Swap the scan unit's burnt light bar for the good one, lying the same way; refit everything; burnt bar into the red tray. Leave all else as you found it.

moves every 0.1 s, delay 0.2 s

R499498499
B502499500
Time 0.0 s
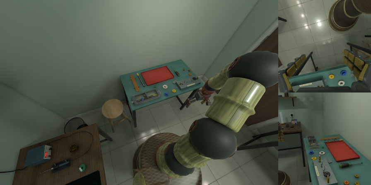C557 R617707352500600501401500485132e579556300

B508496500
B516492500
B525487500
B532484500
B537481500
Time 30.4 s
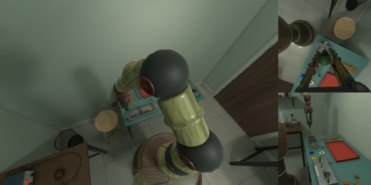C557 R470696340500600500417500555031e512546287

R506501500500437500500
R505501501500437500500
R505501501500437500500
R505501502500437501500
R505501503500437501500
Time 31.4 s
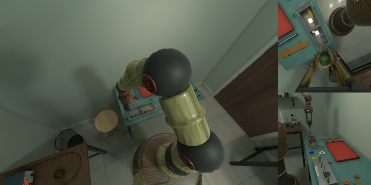C557 R473696341500600499504499400031e513547288

R498501503500437500500
R497501502501437500500
R497501501501437501500
R497501500500437501500
R497500499500441501500
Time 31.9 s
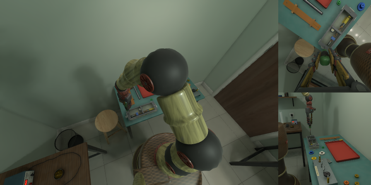C557 R472696343501600499591498459031e512547289

R499497498501461501500
R501494498501487501500
R503493499501521501500
R505495500500547500500
R506498499500559500500
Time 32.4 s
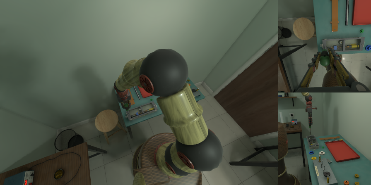C557 R471695343501600501594499534031e512547288

R506499498500561500500
R505499496501562500500
R505498495501562500500
R504498495500562500500
R503498495500562500500
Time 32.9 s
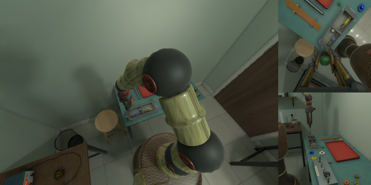C557 R473695343500600500581500441031e514546288

R502498495500562500500
R500498495500562500500
R500498494500562500500
R499499494500562500500
R498498495500562500500
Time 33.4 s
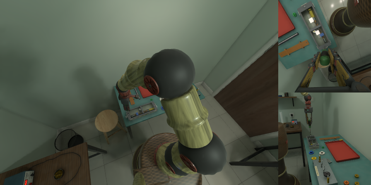C557 R473694341500600500484500401031e514546287

R497498496500562500500
R497498498500562500500
R497498499501562500500
R497498499501562500500
R496498500501562500500
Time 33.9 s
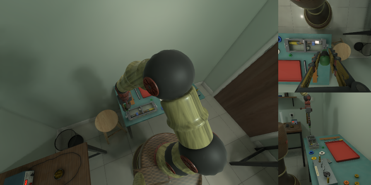C557 R472695339499600499405499469031e514546286

R497498501501562501500
R497498502501562501500
R498498503500562501500
R499499503500558500500
R500502502500538500500
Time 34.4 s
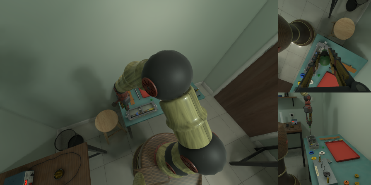C557 R470694340499600501429499571031e513546286

R501504500501511500500
R502503497501478500500
R502500496500457500500
R502500497500465500500
hold
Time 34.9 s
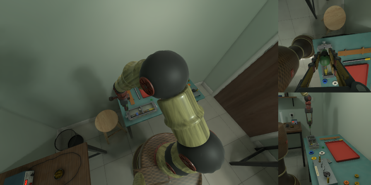C557 R469696340500600501466499594031e512547287

R502501499500496501500
hold
hold
R502501498501476500500
R504501497500451500500
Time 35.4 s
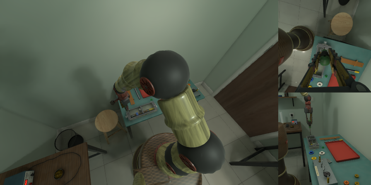C557 R469696340499600500438499579031e512547287

R505501497500438500500
R506501497500437501500
R506501498500437501500
R506501500500437500500
R505501501500437500500
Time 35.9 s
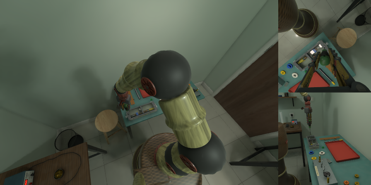C557 R470696339499600500401499515031e513546287

R505501502500436500500
R505501502500436501500
R504501503500437501500
R503501503500437501500
R502501504500437501500
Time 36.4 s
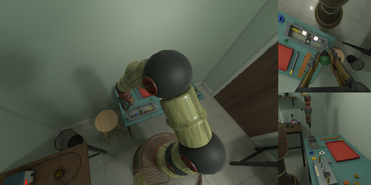C557 R473696340500600499442499418031e513546287

R501501504500437501500
R500501504500437500500
R498501503501437500500
R498501502501437501500
R498501501500436501500
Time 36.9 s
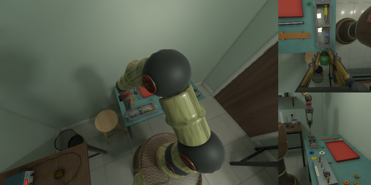C557 R473696342501600499547498411031e513547289

R497501501500436501500
R496501500500437501500
R497500499500441501500
R498497499500461501500
R501494499501488501500
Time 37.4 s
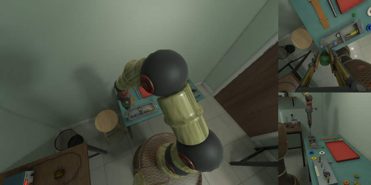C557 R471696344501600500600499502031e512548289

R503494499501521501500
R505495499501546501500
R506498499500559500500
R506498498500562500500
R505498497500562500500
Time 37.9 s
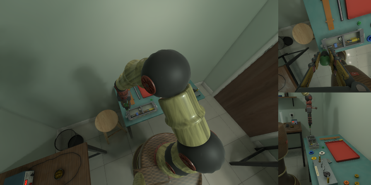C557 R471694343500600501600500503031e513547288

R505498496500562500500
R504498495500562499500
R503498494500562499500
R501498494501562500500
R501499494501562500500
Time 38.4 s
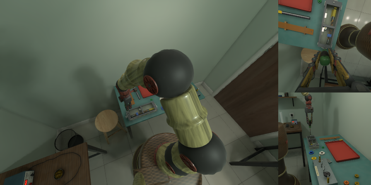C557 R473694342500600499548499412031e514546287

R500498494500562500500
R499498495500562500500
R498498496500562500500
R497498497501562501500
R497498498501562501500
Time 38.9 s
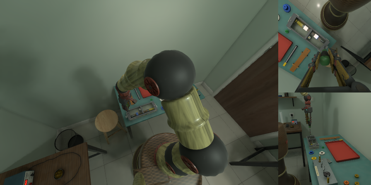C557 R473694340500600499444499417031e514546286

R497498498500562500500
R497498499500562500500
R496498500501562500500
R496498501501562500500
R497498502501562501500
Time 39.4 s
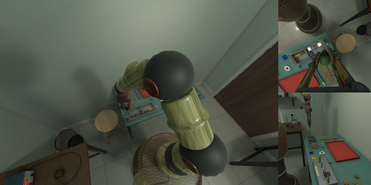C557 R471694339499600500401499513031e514546286

R498498503501562501500
R500499503500558500500
R501502502500538500500
R501505500500511500500
R501503497501478500500
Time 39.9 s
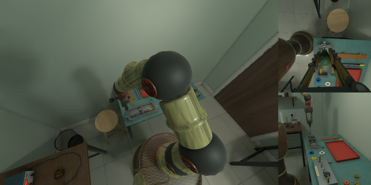C557 R469694340499600501465499594031e513547286

R502500495500457500500
R502500496500465501500
R502501498500484501500
hold
hold
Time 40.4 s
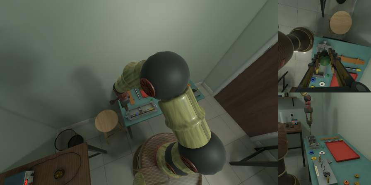C557 R469696340500600501441499581031e512547287

R503501498500475501500
R504501497500451501500
R506501496500438501500
R506501497500437500500
R506501498500437500500
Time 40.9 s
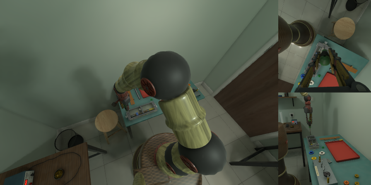C557 R470696340499600500417499555031e513547287

R506501499500437500500
R506501501500437500500
R506501502500437500500
R505501502500437500500
R504501503500437501500
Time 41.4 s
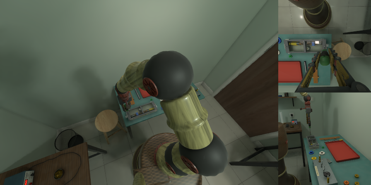C557 R472696339499600499413499451031e513547287

R503501503500437500500
R502501504500437500500
R501501503501436501500
R500501503500437501500
R499501503501437501500
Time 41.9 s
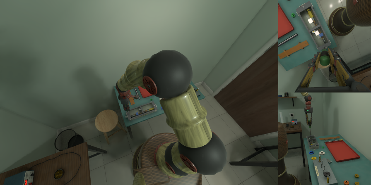C557 R473695341501600499504499400031e513547288

R498501503500437500500
R497501502500436501500
R497501501500437501500
R497501499501437501500
R497500498501441501500
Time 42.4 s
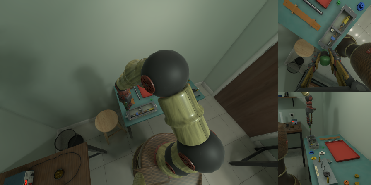C557 R472695344501600499591498459031e512548289

R498497498501461501500
R500494499500488501500
R503494500500521501500
R505495500501546501500
R507497498501559500500
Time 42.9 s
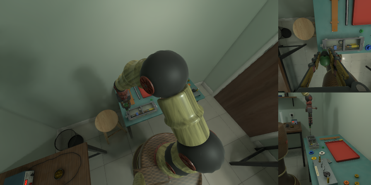C557 R470695343501600500594499533031e512547288

R506498497500561500500
R505499496500562500500
R505499496500562499500
R504498495500562499500
R503498495500562500500
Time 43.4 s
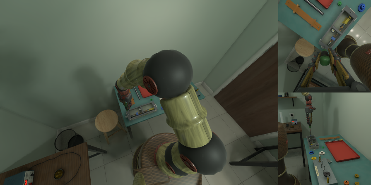C557 R473694343500600500581500441031e514547287

R502498494501562500500
R501498494501562500500
R499498494500562500500
R499498495500562500500
R498498496500562500500
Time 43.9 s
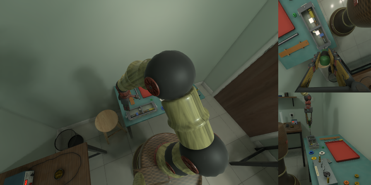C557 R473694340500600500484500401031e515546286

R497498497501562500500
R497498498501562501500
R497498498501562501500
R496498499500562501500
R496498500500562500500
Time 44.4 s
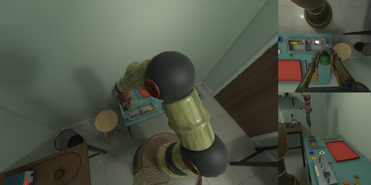C557 R472694339499600500405499469031e514546285

R496498502500562500500
R497498502501562500500
R498498503501562500500
R500499503501558500500
R501502502500538500500
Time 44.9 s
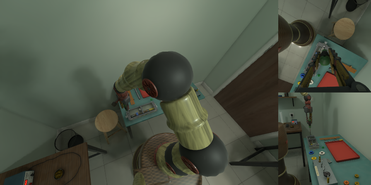C557 R469694340499600500430499571031e513546285

R501504500500511500500
R501503497500478500500
R502501495500457501500
R502501496500465501500
R502501498500484501500
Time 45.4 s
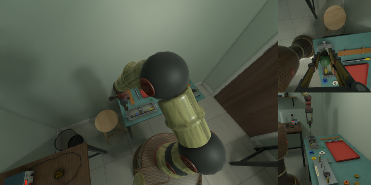C557 R469695340500600500466500594031e512547287

hold
hold
R503501498500475501500
R504501496500451501500
R505501496500439501500
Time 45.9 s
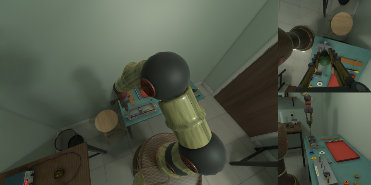C557 R469695340500600500439500579031e512547287

R506501497500437500500
R506501498500437500500
R506501499500437500500
R506501501500437500500
R506501502500437500500
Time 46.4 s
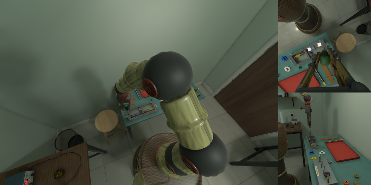C557 R471695339499600500400499493031e513547286

R505501502500437500500
R504501503500437500500
R503501503500436500500
R502501504500436501500
R501501503500437501500
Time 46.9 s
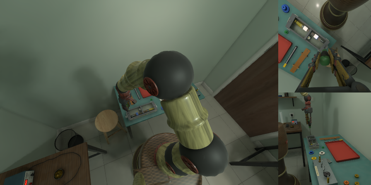C557 R473695340500600499461499408031e514547287

R500501503500437501500
R499501503501437500500
R498501502501437501500
R497501502501437501500
R497501501500437501500
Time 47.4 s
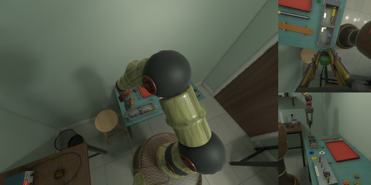C557 R473695343501600499565499424031e513547288

R497501500500437501500
R497500499501441501500
R498497498501461501500
R500494498501487501500
R503494499501521501500
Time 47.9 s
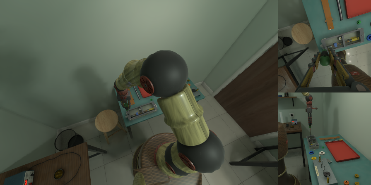C557 R471695344501600500598499522031e512548289

R506495500501546501500
R507498498500559500500
R506498498500562500500
R505498497500562499500
R504498496500562500500
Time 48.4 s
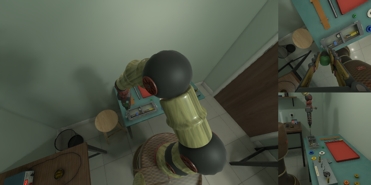C557 R472694343500600500598500482031e514547287

R504498495500562500500
R503498494501562500500
R502498494501562500500
R501498494500562500500
R500498495500562500500
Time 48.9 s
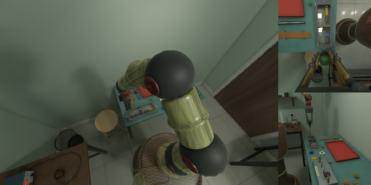C557 R473694342500600499528499404031e515546286

R499498495500562500500
R497498496500562500500
R497498496500562500500
R497498497501562500500
R497499498501562500500
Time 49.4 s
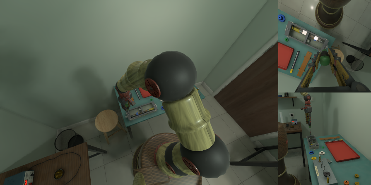C557 R472694339500600499427499432031e515546285

R496498499501562501500
R496498501501562501500
R497498502500562501500
R497498502500562500500
R498498503501562500500
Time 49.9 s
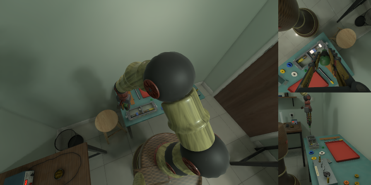C557 R470694339499600501406499534031e514546285

R499499503501558500500
R500502502501538500500
R501504500500511500500
R502503497500478500500
R503500496500458501500
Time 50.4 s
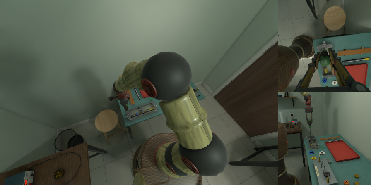C557 R469695341500600501476499597031e513547286

R503501496500465501500
R502501498500484500500
hold
hold
R503501498500476501500
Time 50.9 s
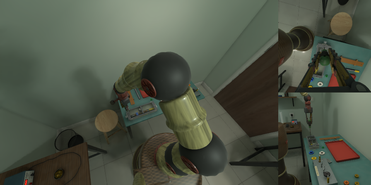C557 R469695340499600501439499579031e512547287

R504501496500451501500
R505501496500439501500
R505501497500438500500
R506501498500438500500
R506501499500438501500
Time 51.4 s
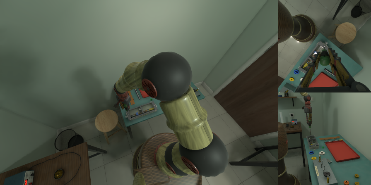C557 R470695339499600500407499537031e513547286

R506501500500438501500
R505501501500438501500
R505501502500438500500
R504501503500438501500
R503501503500438501500
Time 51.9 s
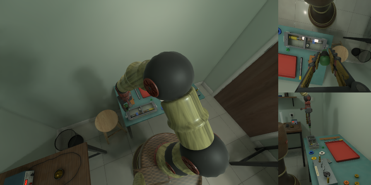C557 R472695340500600499424499435031e514547286

R502501503500438501500
R501501503501438501500
R500501503500438501500
R499501503500438501500
R498501503500438501500
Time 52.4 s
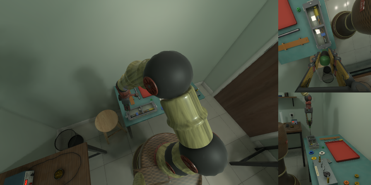C557 R473695342500600499521499402031e514547287

R498501502501438501500
R497501501501438501500
R497501500501438501500
R497500499500442501500
R498500499500462501500
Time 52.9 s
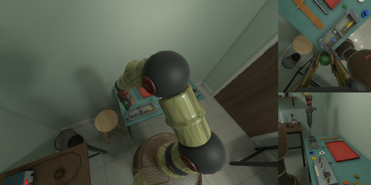C557 R472695343501600500596499473031e513548288

R500500499501484501500
Re495499505
hold
hold
R501499499501502501500
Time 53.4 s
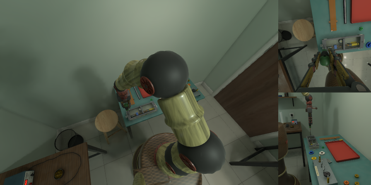C557 R470695344501600500596499528031e512548289

R502495499501505501500
R503480500501508501500
R506465501500514500500
R513466503500531500500
R520480504500548500500
